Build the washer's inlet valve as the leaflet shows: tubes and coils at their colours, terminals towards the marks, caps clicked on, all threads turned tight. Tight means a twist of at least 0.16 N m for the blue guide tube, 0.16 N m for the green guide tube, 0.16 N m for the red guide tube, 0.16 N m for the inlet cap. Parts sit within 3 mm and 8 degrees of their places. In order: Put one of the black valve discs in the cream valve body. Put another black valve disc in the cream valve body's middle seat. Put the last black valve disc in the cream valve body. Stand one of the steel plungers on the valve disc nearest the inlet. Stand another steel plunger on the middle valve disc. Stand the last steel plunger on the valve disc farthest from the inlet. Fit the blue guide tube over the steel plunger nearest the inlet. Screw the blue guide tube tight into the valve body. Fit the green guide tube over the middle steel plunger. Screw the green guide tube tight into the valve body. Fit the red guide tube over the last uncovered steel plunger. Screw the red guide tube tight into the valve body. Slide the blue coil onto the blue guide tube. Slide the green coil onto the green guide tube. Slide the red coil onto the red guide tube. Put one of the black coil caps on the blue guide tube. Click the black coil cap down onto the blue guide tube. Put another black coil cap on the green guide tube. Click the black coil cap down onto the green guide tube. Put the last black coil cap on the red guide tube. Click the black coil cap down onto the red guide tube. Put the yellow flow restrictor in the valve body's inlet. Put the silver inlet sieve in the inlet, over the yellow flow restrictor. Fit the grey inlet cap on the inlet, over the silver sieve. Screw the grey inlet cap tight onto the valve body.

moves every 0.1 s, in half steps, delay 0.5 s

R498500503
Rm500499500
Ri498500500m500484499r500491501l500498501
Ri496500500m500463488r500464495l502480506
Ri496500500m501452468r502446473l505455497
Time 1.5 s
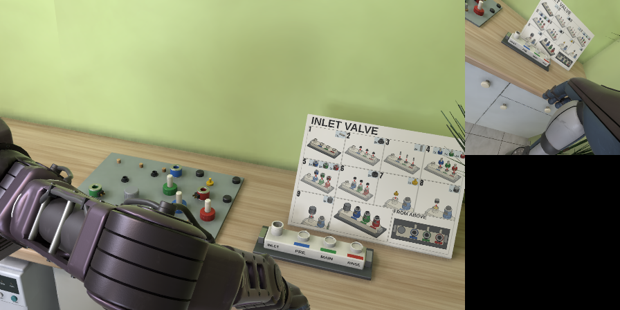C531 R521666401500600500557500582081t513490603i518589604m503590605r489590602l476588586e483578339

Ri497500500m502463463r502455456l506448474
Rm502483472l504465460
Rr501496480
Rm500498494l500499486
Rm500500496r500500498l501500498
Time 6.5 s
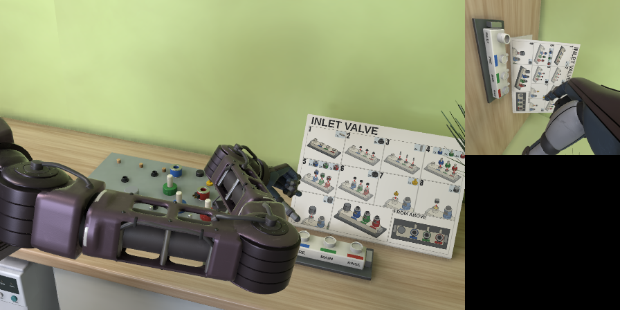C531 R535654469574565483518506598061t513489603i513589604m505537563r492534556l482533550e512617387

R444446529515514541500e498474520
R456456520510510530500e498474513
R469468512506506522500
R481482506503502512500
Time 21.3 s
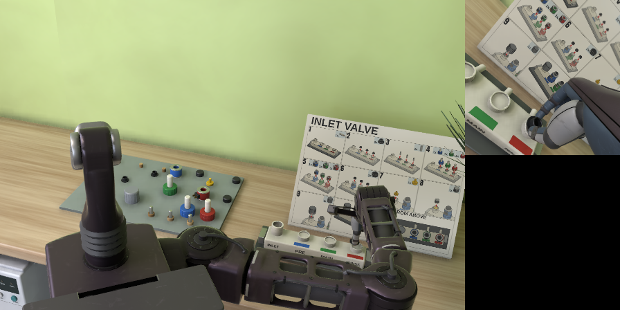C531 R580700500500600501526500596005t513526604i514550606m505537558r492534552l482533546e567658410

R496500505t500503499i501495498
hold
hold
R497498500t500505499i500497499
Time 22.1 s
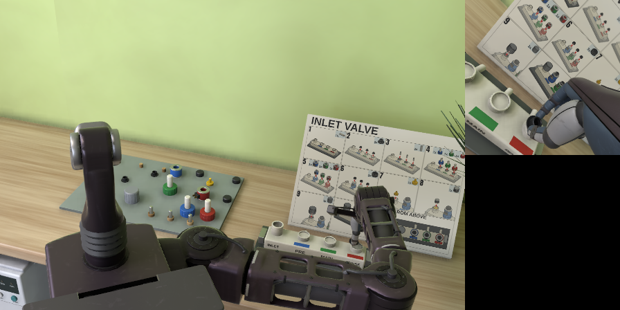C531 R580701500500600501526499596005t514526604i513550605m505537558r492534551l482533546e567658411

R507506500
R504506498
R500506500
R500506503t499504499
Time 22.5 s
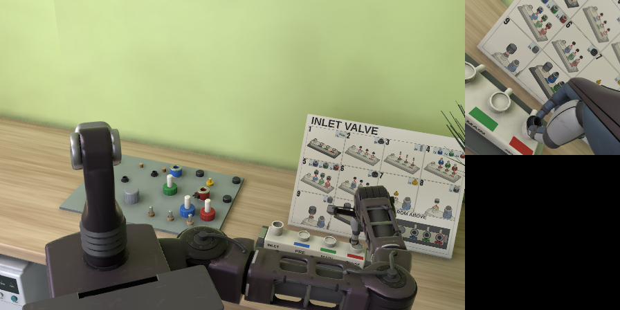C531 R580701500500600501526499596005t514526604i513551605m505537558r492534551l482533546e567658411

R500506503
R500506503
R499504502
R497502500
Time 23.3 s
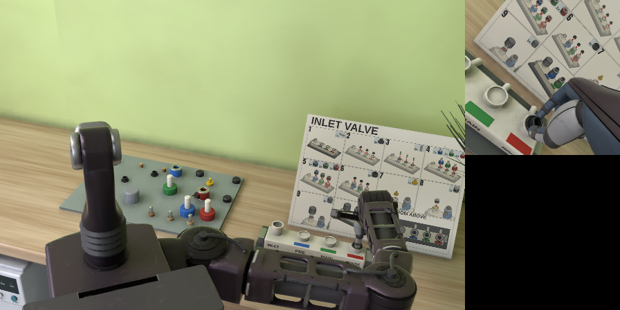C531 R583703500500600501526500596005t513527604i513551605m505537558r492534551l482533546e567658411

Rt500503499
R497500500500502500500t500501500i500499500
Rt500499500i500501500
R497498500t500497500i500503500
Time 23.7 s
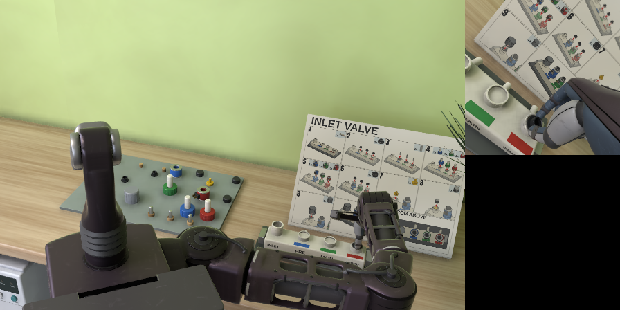C531 R582704500500600501526499596005t513527604i513551605m505537558r492534551l482533546e567658411

R497494500t500495500i500505500
R496490502
R495478504i499504500m500500502r500500502l500500501
R488466506r500499502
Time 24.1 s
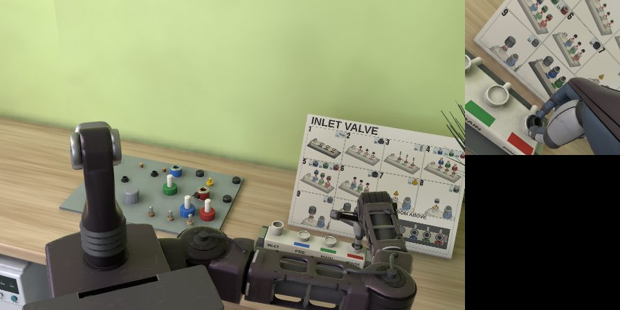C531 R582704500500600501527499596005t513526604i513551605m505537558r492534551l482533546e567658411

R465462517500496500500i500502500r500499503l500500502
R440462528500494500500i500501500m500500502r500500502
R417466539500492500500r500500502e504494535
R404472547500492500500m500500502l500500501e505500548
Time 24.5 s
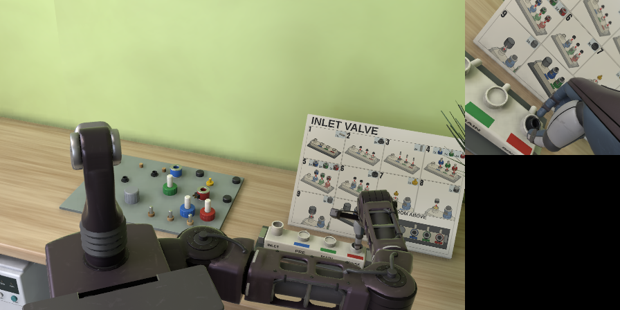C531 R582703500500600501527499596012t513522604i513556605m505537558r492534551l482533546e567658411

R396478551500492500500r500500501l500500501
R395484552503490500500
R394486551503490500500m500500501l501500501
R395490550502492501500
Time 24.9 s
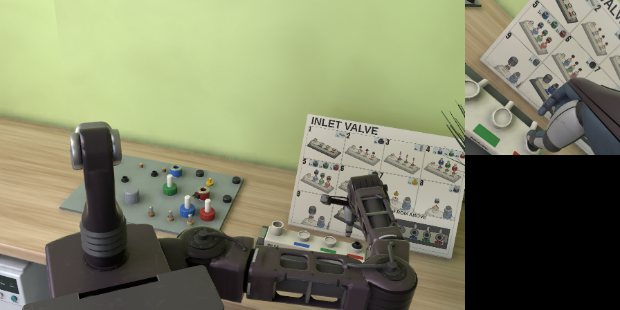C531 R574695504500600501525499597014t512521604i513558605m506537560r492534554l482533548e568656413

R394490551502492501500
R394492551502490501500
R392494550500490500500
R395496550500490500500
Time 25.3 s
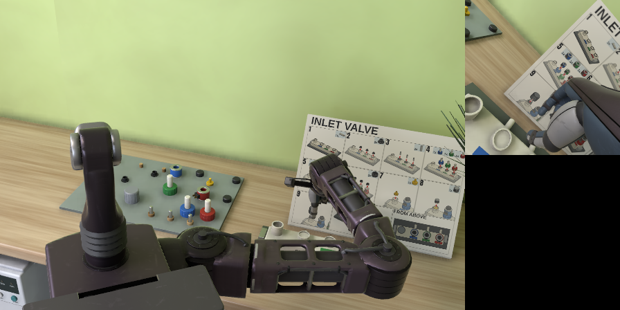C531 R553691515500600502518498598014t512521604i513558605m506537562r492534555l482533549e568655425

R395498550502492501500
R395498550503492500500
R393498548503490500500
R396500548502490501500
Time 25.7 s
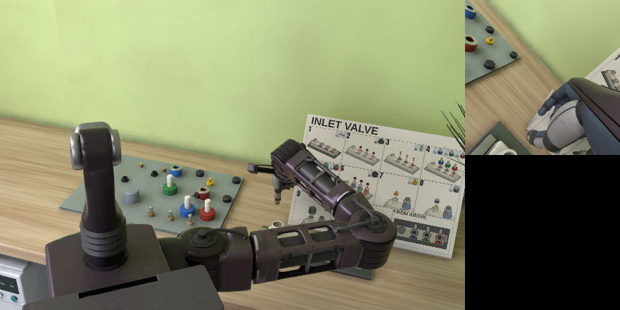C531 R532689525500600502512498599014t512521604i513558605m506537562r492534555l483533550e566654442

R395502550502490501500
R395504550503492500500
R393504548503492500500
R393504548503492500500
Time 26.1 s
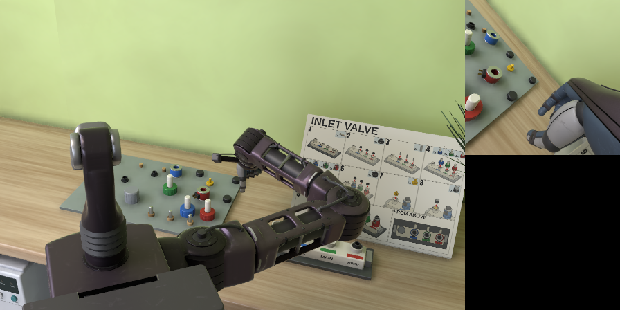C531 R510689536500600503506497600014t512521604i513558605m506537562r492534555l483533550e559655462

R396504548503490502500
R396506548503490502500
R396508548503490500500
R396510548503492500500
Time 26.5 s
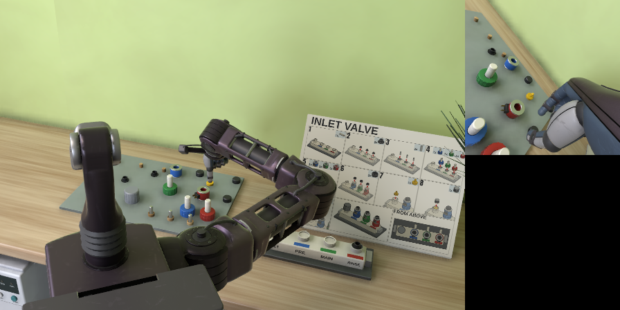C531 R488689547499600504499496600014t512521604i513558605m506537562r492534555l483533550e545656480

R399512548504492501500
R399516548503492502500
R401520547504490501500
R407524543504492501500
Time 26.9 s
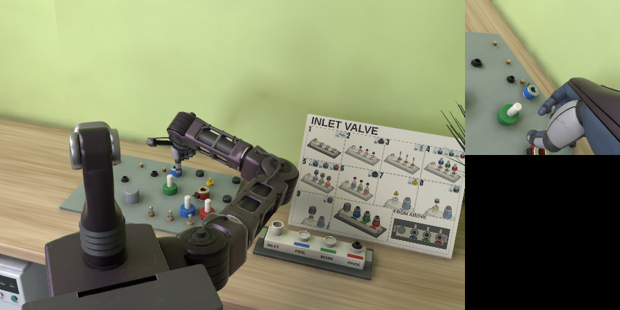C531 R467691557498600504493496600014t512521604i513558605m506537562r492534555l483533550e528658493

R419528537503492500500e403482504
R433532531503494500500e412486498
R460528521504496501500e444502496
R479534509
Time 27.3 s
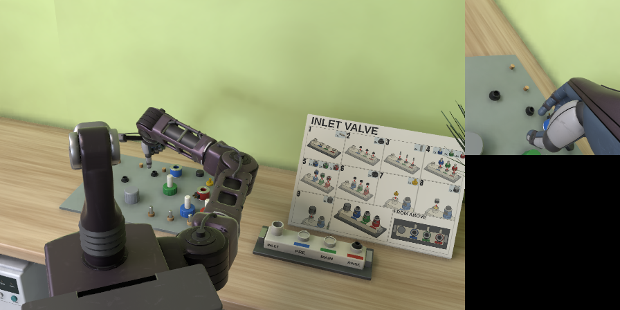C531 R445694568498600505487495599014t512521604i513558605m506537562r492534555l483533550e506659501

R495520504
hold
R501498498
hold
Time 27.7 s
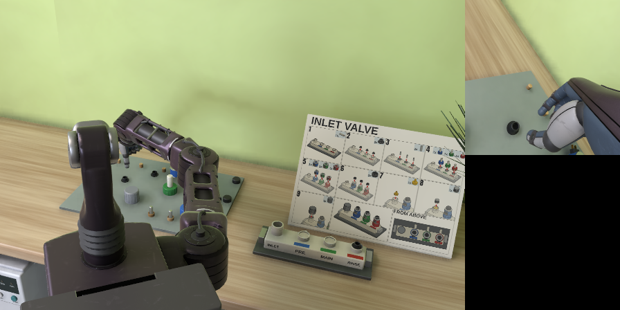C531 R429700575498600505481494598014t512521604i513558605m506537562r492534555l483533550e485658502

hold
hold
hold
R501496496
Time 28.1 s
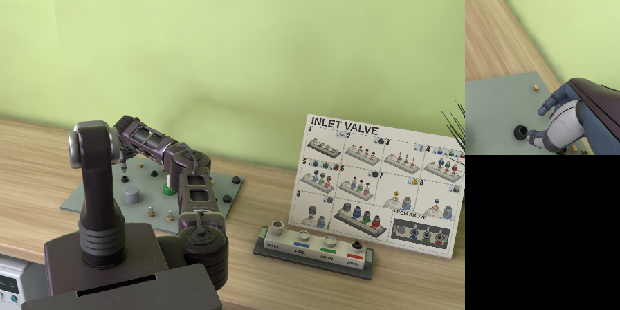C531 R428704576497600506481493598014t512521604i513558605m506537562r492534555l483533550e481660501

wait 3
R498508496
R498516496
R498526496
R498530496
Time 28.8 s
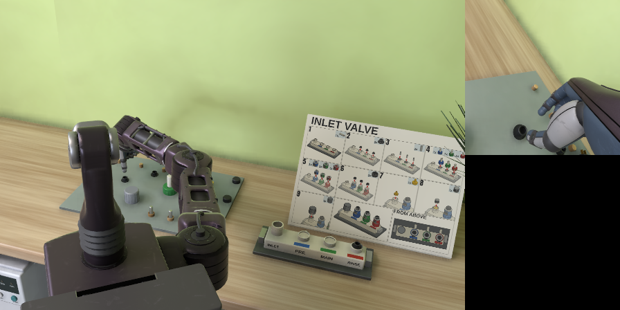C531 R428704576497600506481493598014t512521604i513558605m506537562r492534555l483533550e482660502

R498532496
R498528499
R500520497
R500510497
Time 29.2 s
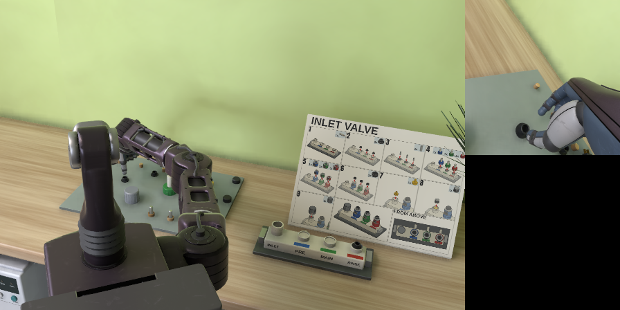C531 R428706576497600507481493598014t512521604i513558605m506537562r492534555l483533550e481661501

R500504497
hold
hold
hold
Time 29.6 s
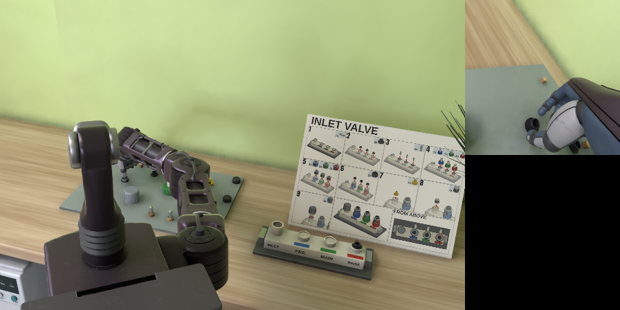C531 R428713576497600506481493598014t512521604i513558605m506537562r492534555l483533550e480665501

R500496497t500504500i500495500
hold
Rt500504500i500495500
Rt500504500i500495500
Ri501495500
R500498497500502500500t500504500i501495500
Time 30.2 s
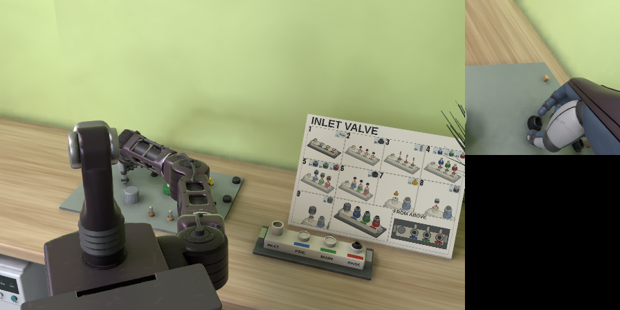C531 R428714576497600506481493598014t512521604i513558605m506537562r492534555l483533550e480666501

Rt500501499i500498499
R500496497t500504499i500495498m500500498r500500499l500500499
R500484497m500500497r500500498l500500498
R504468495500502500500t501506499i501495499
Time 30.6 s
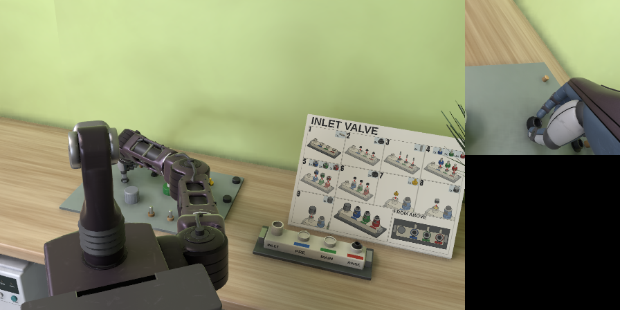C531 R428714576497600506481493598007t513525604i513553605m506537562r492534555l483533550e480666501

R521454485500504500500m500500497r500500498l500500498
R540448475500504500500r500500498
R566450464500504500500t500505499e596472503
R583454457500506500500e608470497
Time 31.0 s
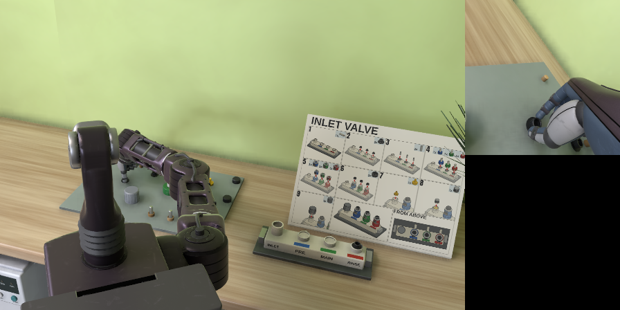C531 R428713576497600506482493598005t513526604i513551605m506537562r492534555l483533550e480665501

R594462449498506499500
R596468446498506499500m500500499r499501499l500500499
R599472446498508499500
R600476447497508500500
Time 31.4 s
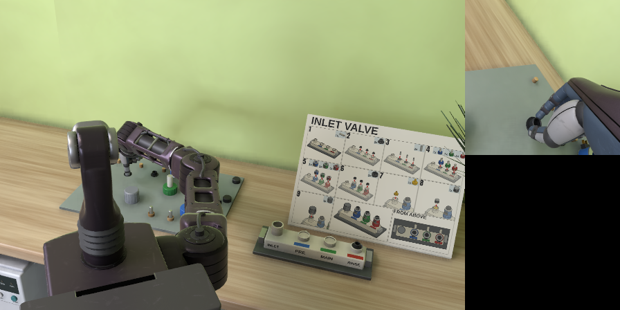C531 R432706574497600507484493598005t513527604i513551606m506537558r492534553l482533547e488662502

R599480446497506500500
R599482446498506499500
R600486444498506499500
R600486444498508499500
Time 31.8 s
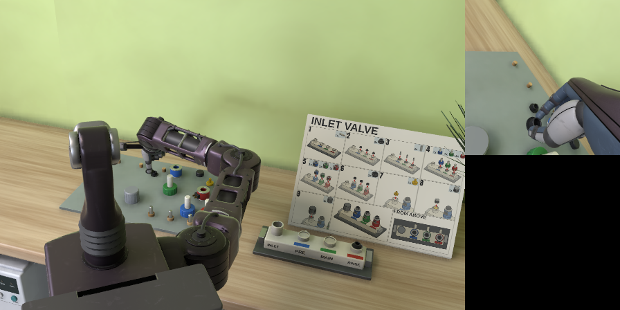C531 R450697564498600507488492599005t513526605i513550606m506537558r492534552l482533547e511657500

R599488446498508499500
R600490447498506499500
R600492447498506499500
R600492447500506500500
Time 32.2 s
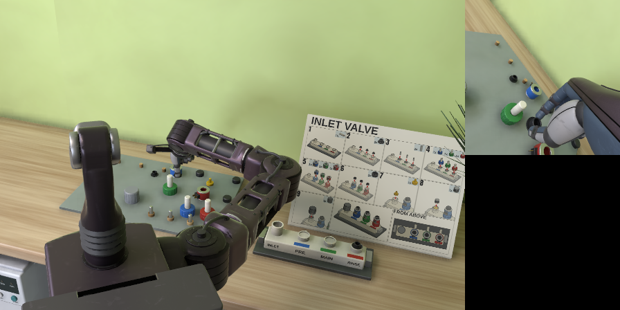C531 R471693554498600507493493599005t513526605i513550606m506537557r491534551l482533546e532656491

R602494445500506500500
R600494444497508500500
R602496445497508500500
R599498449498506499500e537502401
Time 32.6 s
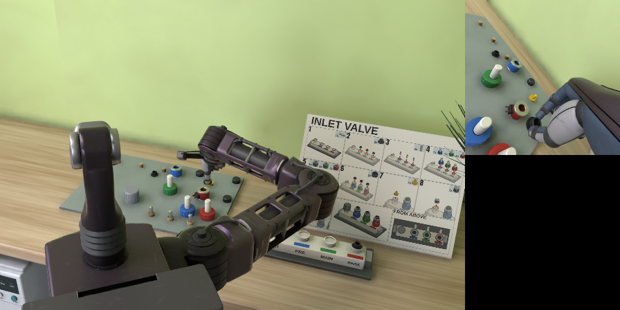C531 R492691543498600507498493600005t513526605i513550606m506537557r491534551l482533546e549655476

R599500449498506499500e530506401
R596502449500508500500t501505499e522508405
R598504447500508500500e514504406
R598508447498506499500e509504410
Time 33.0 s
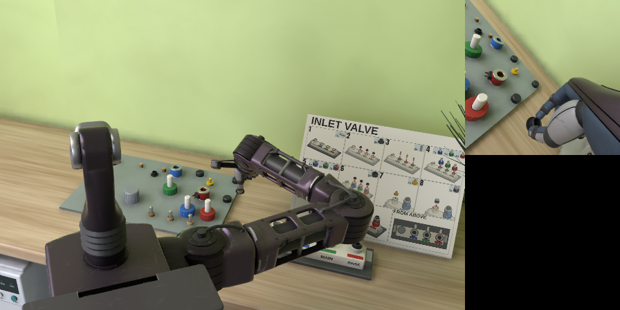C531 R514689532498600507503493600005t513526605i513550606m506537557r491534551l482533546e561654457

R599510449498506499500e502504415
R594514452498508499500e497506429
R583520457
R569524463500506500500
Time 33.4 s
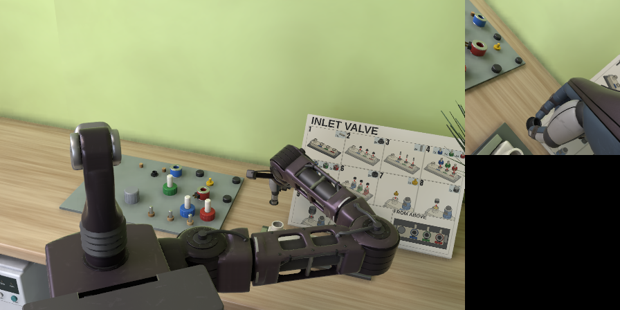C531 R535689521499600507508493599005t513526605i513550606m506537557r491534551l482533546e568655436

R545530476
R524534488
R508530496500502497500
R501522498
